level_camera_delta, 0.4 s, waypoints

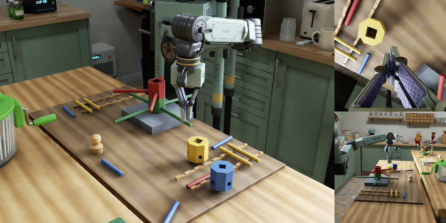R 52 478 997, -1 100 1, -96 -1 27, 0. Base. Camera 621, 0 43 90, 100 1 0

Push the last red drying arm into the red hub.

R552529407498512499500
